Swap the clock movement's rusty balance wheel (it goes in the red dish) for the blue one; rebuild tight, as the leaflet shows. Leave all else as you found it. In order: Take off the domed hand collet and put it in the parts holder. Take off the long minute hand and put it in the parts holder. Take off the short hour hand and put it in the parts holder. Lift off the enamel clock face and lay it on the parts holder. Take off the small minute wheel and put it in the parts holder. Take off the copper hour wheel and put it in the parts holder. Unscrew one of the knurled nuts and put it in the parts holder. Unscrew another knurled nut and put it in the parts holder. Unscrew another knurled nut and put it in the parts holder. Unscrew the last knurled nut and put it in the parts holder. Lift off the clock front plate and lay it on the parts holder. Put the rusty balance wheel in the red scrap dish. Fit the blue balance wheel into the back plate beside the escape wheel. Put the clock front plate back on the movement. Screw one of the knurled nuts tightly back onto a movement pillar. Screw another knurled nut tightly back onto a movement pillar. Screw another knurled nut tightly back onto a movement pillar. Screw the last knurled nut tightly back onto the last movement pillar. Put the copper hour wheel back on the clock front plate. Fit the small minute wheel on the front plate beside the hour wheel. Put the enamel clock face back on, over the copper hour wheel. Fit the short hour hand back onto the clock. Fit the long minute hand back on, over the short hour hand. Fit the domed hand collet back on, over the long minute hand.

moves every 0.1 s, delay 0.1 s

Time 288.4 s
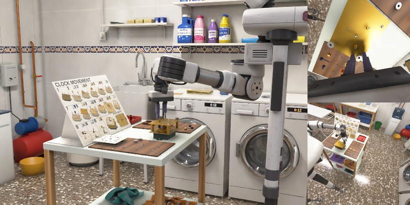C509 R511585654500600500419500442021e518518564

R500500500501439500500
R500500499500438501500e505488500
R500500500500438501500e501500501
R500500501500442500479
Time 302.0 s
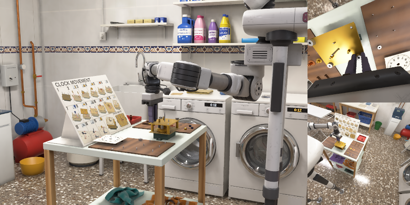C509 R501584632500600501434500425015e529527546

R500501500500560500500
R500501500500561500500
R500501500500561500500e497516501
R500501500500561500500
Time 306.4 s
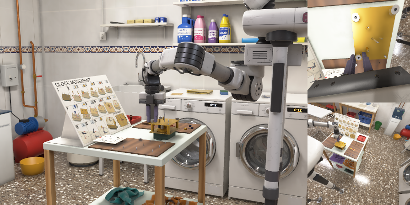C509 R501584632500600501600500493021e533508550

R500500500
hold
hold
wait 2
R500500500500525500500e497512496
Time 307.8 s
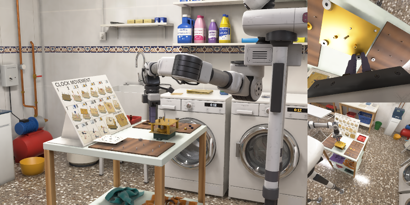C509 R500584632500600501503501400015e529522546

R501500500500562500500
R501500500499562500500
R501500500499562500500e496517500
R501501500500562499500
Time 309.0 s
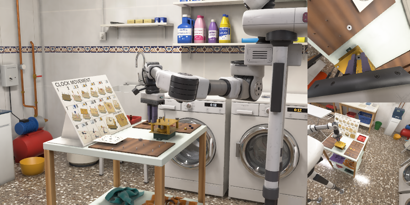C509 R501584632499600501450499586015e527536546

R500501500500563500500e498512502
R501501500500563500500
R500501500500562500500e500497501
R500501500500562500500e501489500
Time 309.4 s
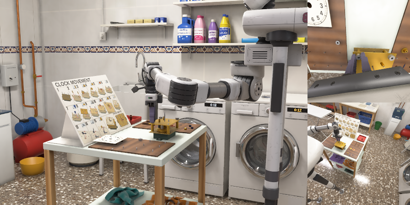C509 R500584632500600501535499594015e527539546

R500501500500558500510
R500501500500538500507
R501501500500512500500
R501501501500479500500
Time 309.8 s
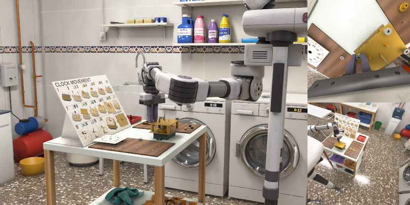C509 R500584632500600501585499553015e527538546

R500500500500453500500
R499499500500440500500
R500499500500438500500
R500500500500438500500
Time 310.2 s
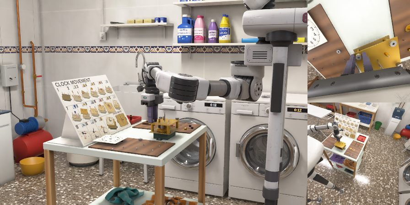C509 R501584632500600501537499593022e527534546

R500500500500438500500
R500500500500437500500
R500500500500437500500
R500500500500438500500
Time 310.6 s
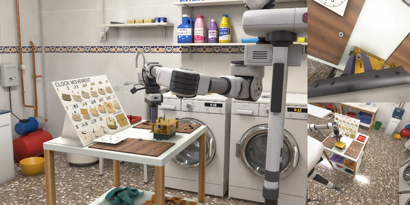C509 R501584632499600501442499581022e528529546

R500500500500438500500
R499500500500438500500
R499500499500438500500
R500500500501438500500
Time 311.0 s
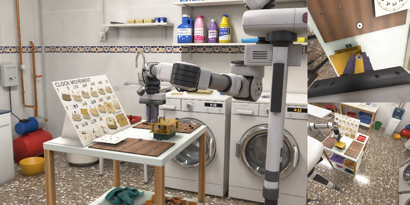C509 R500584632500600500402500518022e529523547

R500499500500438500500
R500499500500438500500e503487501
R500500500500438500500
R500500500500438501500
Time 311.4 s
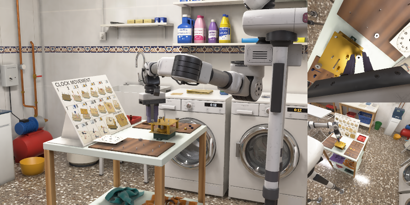C509 R501584632500600500431500428022e530518547

R500500500500438501500
R500500500500438500500e501496500
R500500499501437500500e500503499
R500500500500437500500e500499500
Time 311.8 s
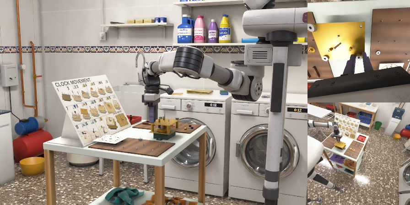C509 R501584632500600500500500400022e531514548

R500500500500438500500e499503500
R500500500500438500500
R500500500500438500500e503492500
R500499500500438500500
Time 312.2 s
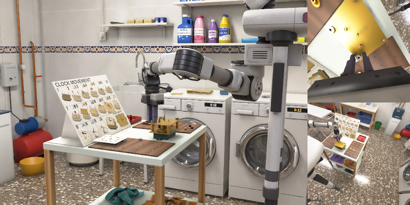C509 R501584632500600500584500446022e532513548

R500499501500442500478e503489502
R500500500500462500500
hold
R500500500500497500500
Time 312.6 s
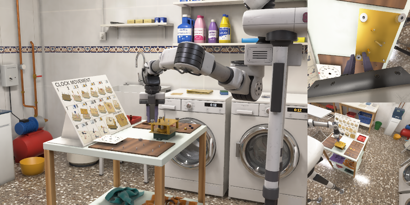C509 R501584632500600501600500498022e532509549

R500500500e499504499
hold
hold
hold
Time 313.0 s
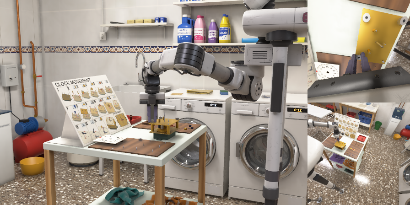C509 R501584632500600501600500499014e532510549

R500500500500525500500
R500500500500549500500
R500500500500562500500
R500500500500562500500
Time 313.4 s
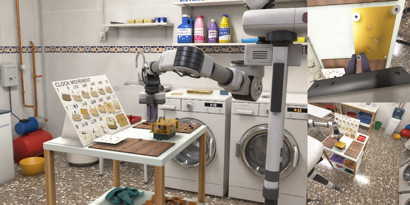C509 R501584632500600501590500457014e531515548

R500500500500562500500
R501501500500562500500e496518497
R501501500500562500500
R501501500500562500500
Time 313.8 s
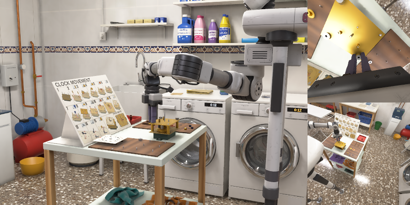C509 R500584632500600501524501403014e529521546

R501501500500562500500
R501501500500563500500e497516499
R501501500499563500500
R501501500499562500500
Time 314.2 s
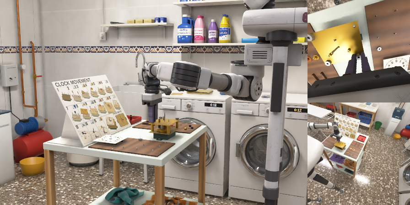C509 R500584632500600501440500420014e528527546

R501501500500562499500
R501501500500562499500e497515501
R501501500500562499500
R501501500500562500500
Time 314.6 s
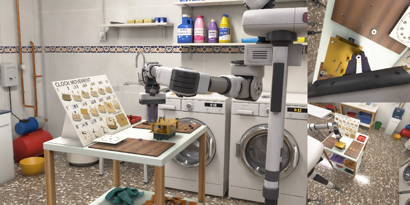C509 R500584632500600501400500495014e527533546

R501501500500563500500
R501501500500563500500
R501501500500562500500
R501501500500562500500
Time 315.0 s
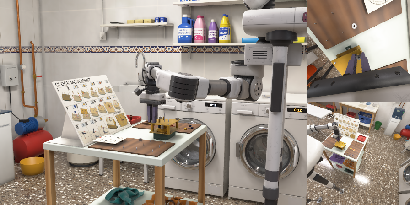C509 R500584632499600501433499574014e527536546

R501501500500562500500e498513502
R501501500500562500500
R501501500500562500500e500501500
R500501500499563500500e501489499
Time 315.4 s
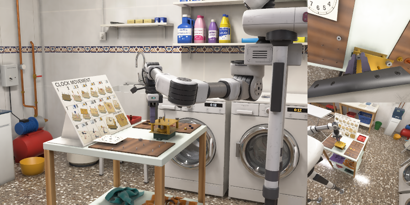C509 R500584632500600501513499599014e527539546

R501501500499563500500
R501501500500558500510
R501501500500538499507
R501501500500512500500
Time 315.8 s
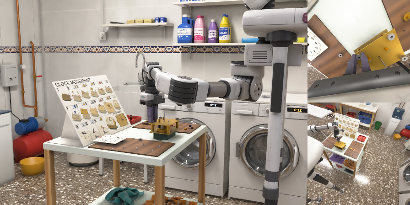C509 R500584632500600501582499557014e527539546

R501501500500479500500
R501501500500453500500
R500500500500439499500
R499500501500437500500
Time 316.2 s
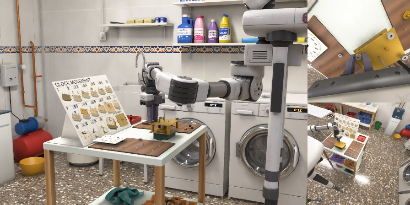C509 R501585632500600501557499582021e527536546

R499500500500438500500
R500500500500438500500
R500499500500438500500
R500499500500438500500
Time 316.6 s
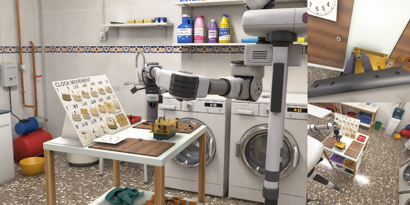C509 R501584632500600501462499592021e528532546

R500500500500438500500
R500500500500438500500
R500500500500438500500
R499500500501437500500
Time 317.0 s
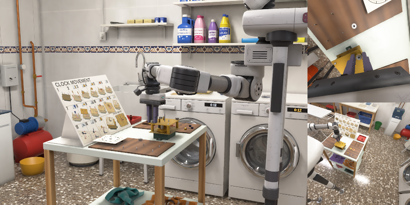C509 R501584632500600500408500540021e528526546

R500500499500437500500
R500500499500438500500
R500499500500438501500
R500500500500438501500
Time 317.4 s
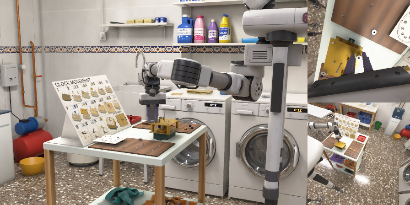C509 R501585632500600500411500455021e530520547

R500500500500438500500e503487501
R500500500500438500500
R500499500501438500500
R500500500500438500500e501497500
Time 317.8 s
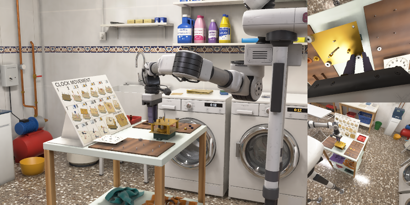C509 R501585632500600500478500402021e531514548

R500500500500438500500e500502499
R499500501500438500500
R500500500500438500500e500501499
R500500500500438500500e499502500
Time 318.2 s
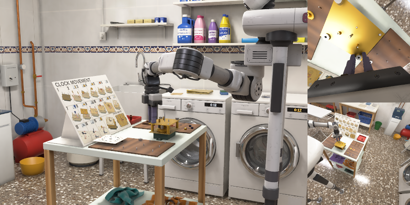C509 R500584632500600500561500421021e531513548

R500500500500438500500
R500500500500441500479
R500499500500462500500
R500500499500485500500
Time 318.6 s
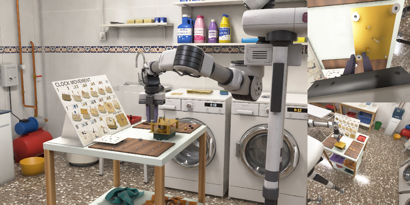C509 R501584632500600501600500492021e532509549

hold
R500500500500500500500
hold
hold
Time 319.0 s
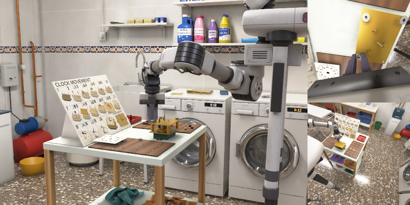C509 R501584632501600501600500498015e532509549

hold
R500500500500524500500e497511497
R500500500500549500500
R500500500500561500500
R500501500500562500500
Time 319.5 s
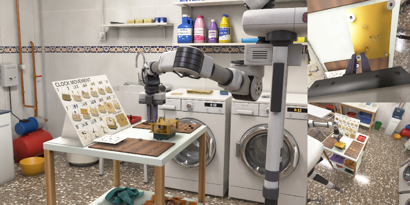C509 R501584632500600501584500446014e531514548

R500501500500562500500
R501501500500562500500
R501501500500562500500e496520497
R501501500500562500500
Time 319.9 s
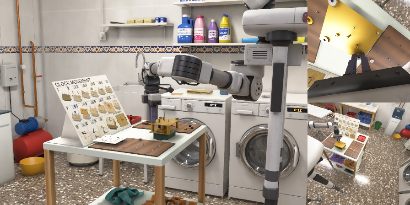C509 R500584632500600500502500400014e529521547

R501501500500563500500
R501501500500563500500
R501501500500562499500
R501501500500562499500
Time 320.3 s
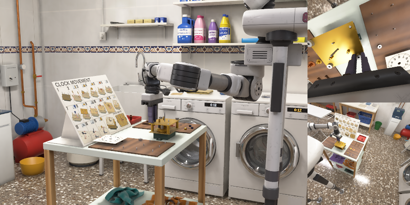C509 R500584632500600501432500427014e528527546

R501501500500562500500
R501501500500562500500
R501501500500562500500
R501501500499563500500e498514499
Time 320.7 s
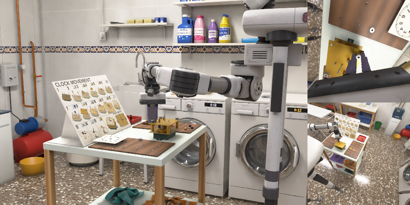C509 R500584632499600501400499506014e528532546

R501501500499563500500
R501501500500562499500
R501501500500562499500
R501501500500562500500
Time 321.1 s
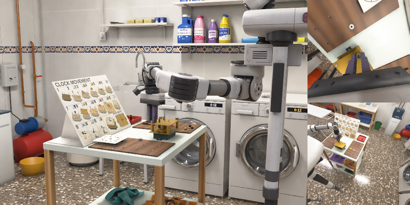C509 R500584632500600501441499581014e527536546

R500501500500562500500
R500501500500562500500
R501501500500563500500
R500501500500563500500e500496501
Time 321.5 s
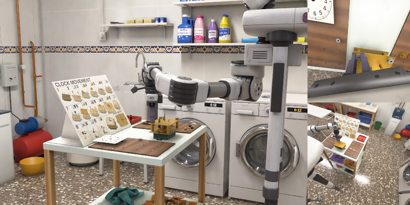C509 R500584632500600501525499597014e527539546

R501501500500562500500e501491500
R501501500500558500510
R501501500500538500507
R501501500500512500500
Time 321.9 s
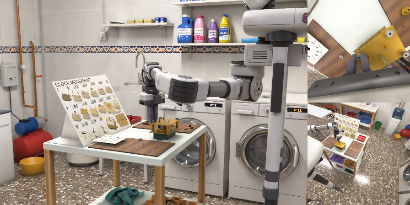C509 R500584632500600501584499553014e527538546

R501501500500479500500
R500500500500454500500
R499500500500441500500
R499500500500438500500
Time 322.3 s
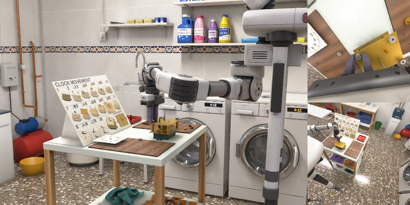C509 R501585632500600501548499588021e527536546

R500500500500438500500
R500500500500438500500
R500500500500438500500
R499499500500438500500
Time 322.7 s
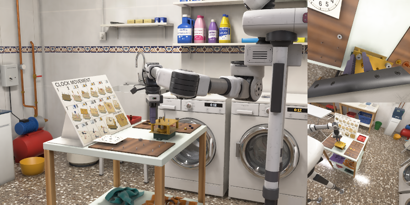C509 R501585632500600501463499593021e528531546

R500499500500438500500
R500500500500439500500
R500500500501439500500e502491500
R500500500501438500500
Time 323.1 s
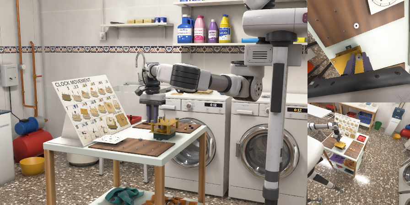C509 R501585632500600500405500532021e529526546

R500500500500438500500
R500500500500438500500
R500499500500439500500
R500500499500439500500
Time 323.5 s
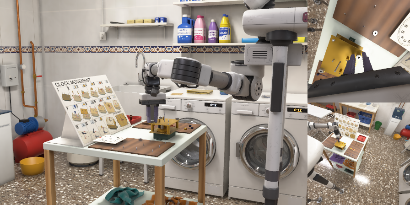C509 R501585632500600500415500448021e530520547

R500500500500438500500
R500500500500438500500
R500500500500438500500e503488502
R500500500500438500500e500502499
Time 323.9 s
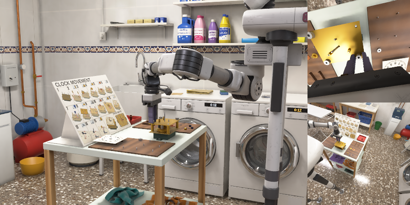C509 R501585632501600500486500401021e531514548

R500500500500439500500
R500500500500443500479e502493501
R500499500500463501500
R500499500500485500500
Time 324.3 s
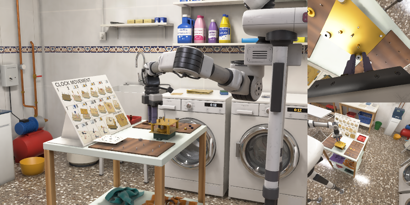C509 R501585632500600501556500417018e531512548

R499500500500497500500
hold
hold
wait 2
R500500500500518500500
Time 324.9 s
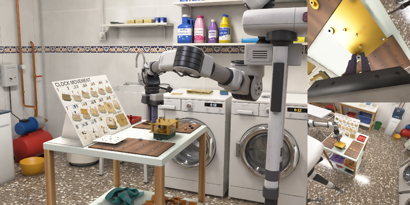C509 R501585632500600501559500419014e531512548

R500500500500536500500
R500500500500545500500
R500500500500546500500
R500501500500546500500
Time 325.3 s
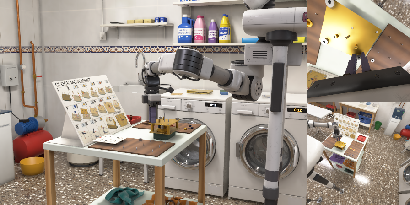C509 R501585632500600501514501401014e530516547

R500501500500545500500
R500501500500545500500e497515498
R500501500500546500500
R500501500500546500500
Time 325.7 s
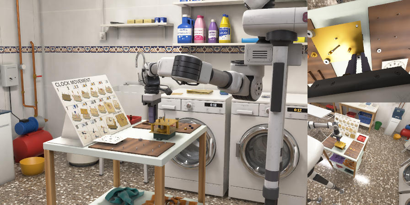C509 R501585632500600500452500412014e529522547

R500501500500545500500
R500501500500545500500
R500501500500546500500
R500501500500546500500
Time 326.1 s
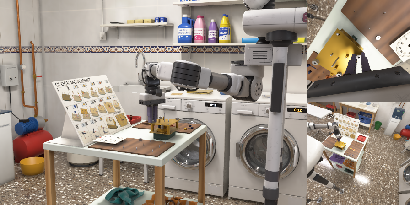C509 R501584632500600501406500467014e529526546

R500501500500545500500
R500501500500545500500
R500501500500546500500
R500501500500546500500
